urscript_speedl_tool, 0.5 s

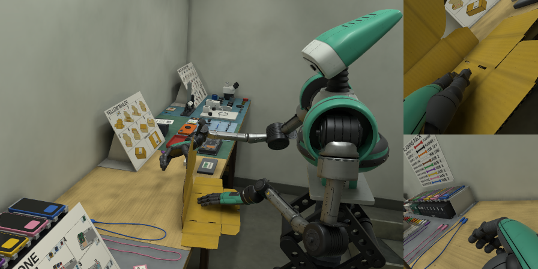R -64 613 1348, 3 50 -87, -99 -11 -10, 76, tips 18 2 125, 21 93 126, 4 92 125, -12 92 122, -27 92 108. L 125 778 1277, -25 96 11, 88 27 -40, 29, tips 55 -104 74, 27 -143 98, 4 -154 102, -17 -144 99, -40 -123 85. Base. Camera 1540, 2 33 94, 100 -6 0

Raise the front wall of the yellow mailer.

speedl(in_tool([-0.038, -0.095, 0.071, -0.02, -0.61, 0.18]), a=5) # right
rq_move(48) # right
set_thumb([-0.006, -0.003, -0.002]) # right
set_index([0.000, 0.000, 0.000]) # right
set_middle([0.000, 0.000, 0.000]) # right
set_ring([0.000, 0.000, 0.000]) # right
set_little([0.000, 0.000, 0.000]) # right
speedl(in_tool([0.000, 0.000, 0.000, 0.00, 0.00, 0.00]), a=5) # left
rq_move(217) # left
set_thumb([0.000, 0.000, 0.000]) # left
set_index([0.000, -0.003, -0.004]) # left
set_middle([0.000, 0.000, 0.000]) # left
set_ring([-0.001, -0.003, -0.004]) # left
set_little([0.000, 0.000, 0.000]) # left
set_base([0.000, 0.000, 0.000])
